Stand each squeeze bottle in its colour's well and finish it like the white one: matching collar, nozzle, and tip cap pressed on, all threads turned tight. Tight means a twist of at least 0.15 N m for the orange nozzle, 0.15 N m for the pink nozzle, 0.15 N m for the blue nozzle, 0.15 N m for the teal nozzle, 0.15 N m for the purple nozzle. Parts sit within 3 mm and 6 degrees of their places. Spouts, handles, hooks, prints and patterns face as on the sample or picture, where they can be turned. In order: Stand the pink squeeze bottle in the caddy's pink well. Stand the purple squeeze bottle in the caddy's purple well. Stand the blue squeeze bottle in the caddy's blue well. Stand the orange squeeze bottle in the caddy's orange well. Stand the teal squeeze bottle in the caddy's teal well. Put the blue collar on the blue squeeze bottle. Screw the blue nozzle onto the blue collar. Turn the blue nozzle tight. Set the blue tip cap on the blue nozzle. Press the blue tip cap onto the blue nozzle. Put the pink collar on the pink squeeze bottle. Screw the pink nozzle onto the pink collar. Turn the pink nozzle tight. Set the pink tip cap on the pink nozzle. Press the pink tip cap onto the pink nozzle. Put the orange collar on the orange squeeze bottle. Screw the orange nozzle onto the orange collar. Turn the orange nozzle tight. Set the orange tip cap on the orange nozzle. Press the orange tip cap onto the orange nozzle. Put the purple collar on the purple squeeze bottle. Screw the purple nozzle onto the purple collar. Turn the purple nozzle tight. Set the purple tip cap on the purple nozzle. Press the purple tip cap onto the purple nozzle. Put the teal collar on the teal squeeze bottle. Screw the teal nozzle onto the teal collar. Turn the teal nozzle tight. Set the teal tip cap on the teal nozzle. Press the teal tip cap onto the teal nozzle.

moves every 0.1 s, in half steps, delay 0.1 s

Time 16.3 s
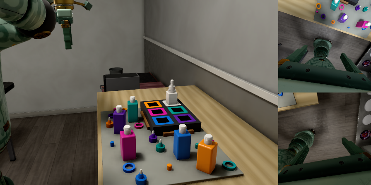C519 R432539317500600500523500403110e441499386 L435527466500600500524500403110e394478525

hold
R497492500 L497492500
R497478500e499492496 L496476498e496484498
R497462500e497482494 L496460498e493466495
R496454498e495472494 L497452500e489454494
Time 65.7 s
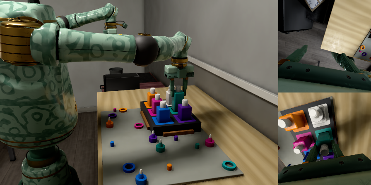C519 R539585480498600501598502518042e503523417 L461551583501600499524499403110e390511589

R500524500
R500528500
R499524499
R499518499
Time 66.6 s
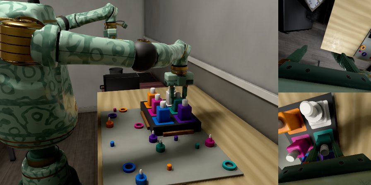C519 R539592480498600501598502518042e502528417 L461551583501600499524499403110e390511589

hold
hold
R497484500
R497456500
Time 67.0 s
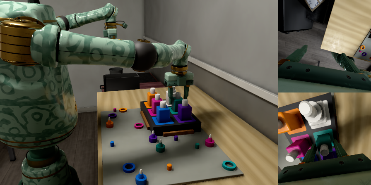C519 R539592480498600501598502518055e502528418 L461551583501600499524499403110e390511589

R491436484500496500500
R477434459499490499500
R461450433500484500500
R451476412500478500500
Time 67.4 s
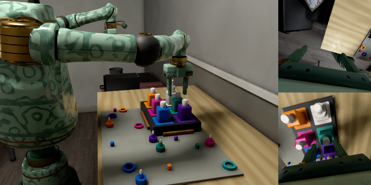C519 R537581476499600501598501521055e504522410 L461551583501600499524499403110e390511589

R445496402499474501500
R441502400500474503500
R442502402500474503500
R442506402497474503500
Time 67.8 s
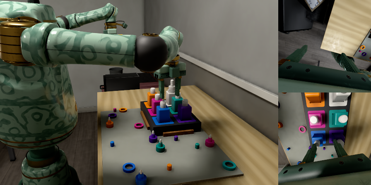C519 R525578456499600502593500538055e506521385 L461551583501600499524499403110e390511589

R443516403497474503500
R443530403500474503500
R446540406500474503500
R446544409499474501500
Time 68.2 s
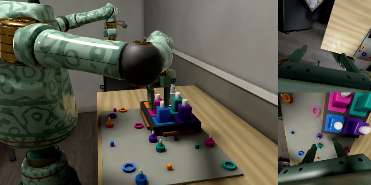C519 R513581436498600502584500555055e500524363 L461551583501600499524499403110e390511589

R446546409499474501500
R446544409499474501500
R447544411499474501500
R447544411499474501500
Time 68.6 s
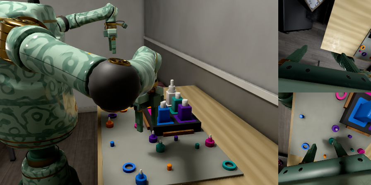C519 R502590416498600502571500570055e487529344 L461551583501600499524499403110e390511589

R451540415499474501500
R458534425500474500500
R466530444500476500500
R479528465500480500500
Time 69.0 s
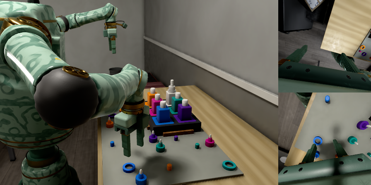C519 R492599398498600502556500583055e471528330 L461551583501600499524499403110e390511589

R490520485499488501500
R497510494
R499502499500498500500
hold
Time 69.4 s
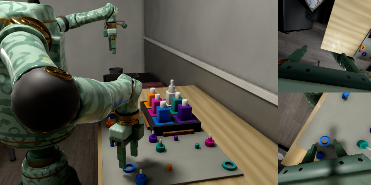C519 R489603394498600502548500588055e467527327 L461551583501600499524499403110e390511589

hold
R500514500
R501530501
R500530500
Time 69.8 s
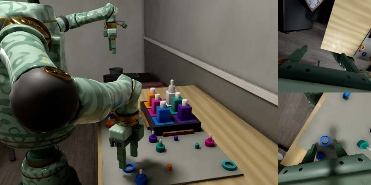C519 R489603394498600502547499588055e467528327 L461551583501600500524499403110e390511589

R500520500
R500510500
hold
hold
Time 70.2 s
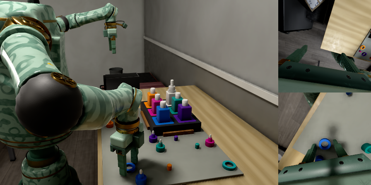C519 R489609394498600502547499588055e467530328 L461551583501600500524499403110e390511589

R500500500500500500467
hold
hold
hold
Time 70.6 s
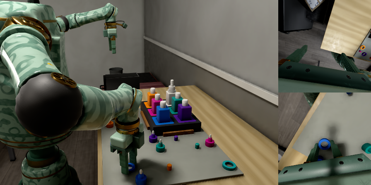C519 R489609394498600502547499588037e467530328 L461551583501600500524499403110e390511589

R501494501
R504476510500494500500
R511456525500488500500
R525446552500482500500
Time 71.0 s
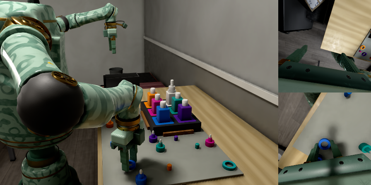C519 R490606395498600502545499589037e468529328 L461551583501600500524499403110e390511589

R539446577500476500500 L500500500
R544448589500472500500e581504570
R546450590500472500500
R544450589500472500500
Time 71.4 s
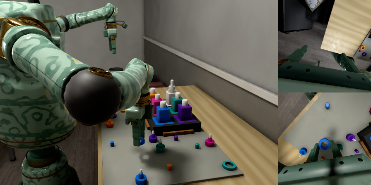C519 R498595412497600501527499596037e481531338 L461551583501600500524499403110e390511589

R543450587500472500500
R546450590501472499500
R546450590501472499500
R546450590500474500500
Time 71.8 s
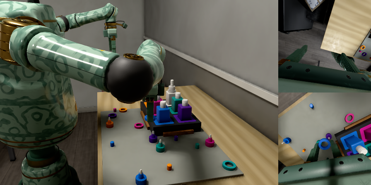C519 R508584431497600501507499600037e495528356 L461551583501600500524499403110e390511589

R544454589500474500500
R542466583501472499500
R537478572501472499500
R524498548501478499500
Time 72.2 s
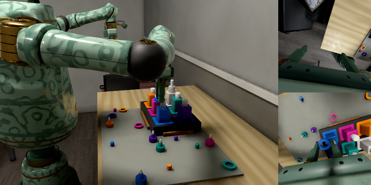C519 R517576450496600500486499599037e504524376 L461551583501600500524499403110e390511589

R513510523501484499500
R504512507501490499500
hold
hold
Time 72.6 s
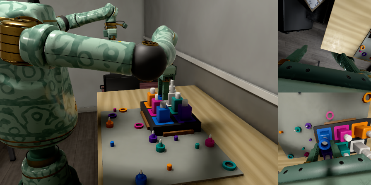C519 R520577455497600501475498597037e505526384 L461551583501600500524499403110e390511589

hold
R500508500
R503514500
R503516500
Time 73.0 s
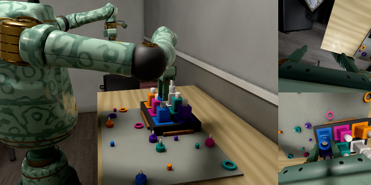C519 R520578455497600501475498597037e505526384 L461551583501600499524499403110e390511589

R500514500
R499512499
R499514499
R499520499
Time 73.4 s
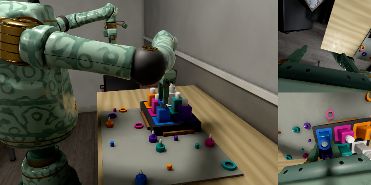C519 R520581455497600501475498597037e505528384 L461551583501600499524499403110e390511589

R500524500
R500518500
R500510500
R499504499
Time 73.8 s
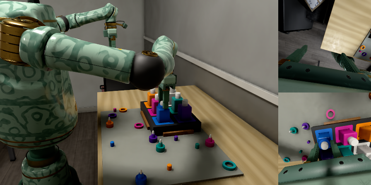C519 R520586455497600501475498597037e504531384 L461551583501600499524499403110e390511589

hold
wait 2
R500500500500500500512
hold
hold
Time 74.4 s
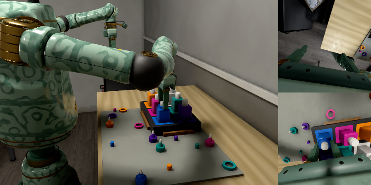C519 R520586455497600501475498597048e504532384 L461551583501600499524499403110e390511589

hold
R496486496500494500500
R495460491501486499500
R489450467501482499497
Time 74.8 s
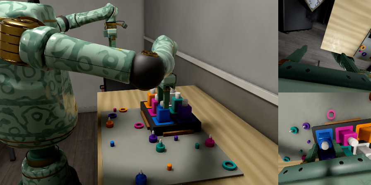C519 R520584454497600501472498596049e504531384 L461551583501600499524499403110e390511589

R480462432500480500500
R471486405499480501500
R469508396499478501500
R468522398500478503500
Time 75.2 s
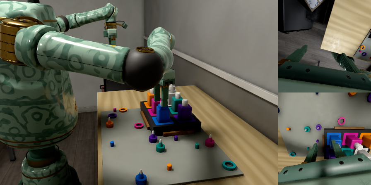C519 R516578439498600501458498591046e502527370 L461551583501600499524499403110e390511589

R468526398500480503500
R469528396499480501500
R469528396499480501500
R469528399499480501500
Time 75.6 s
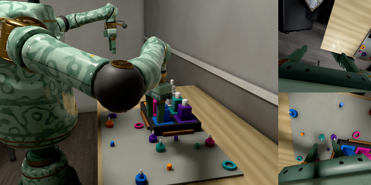C519 R509583417497600502445497583046e491530350 L461551583501600499524499403110e390511589

R469528399499480501500
R469526399499480501500
R469526399500480500500
R471526405500478500500
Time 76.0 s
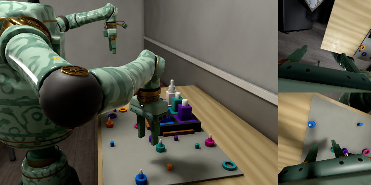C519 R503589396497600502433497574046e474528332 L461551583501600499524499403110e390511589

R475524418500478500500
R484522440500482500500
R491524465499484501500
R495522486499490501500
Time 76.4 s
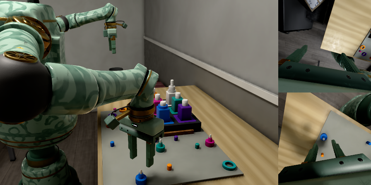C519 R499594380497600502423497563046e459521322 L461551582501600499524499403110e390511589

R499512496500496500500
hold
hold
hold
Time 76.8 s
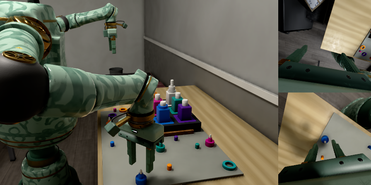C519 R498597379497600502421497561046e458521322 L461551583501600500524499403110e390511589

hold
hold
R500498503
hold
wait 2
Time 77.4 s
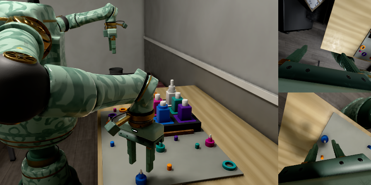C519 R498597379497600502421497561046e459521322 L461551583501600500524499403110e390511589

R499522501
R500544503499500499500
R500552503
R501548501
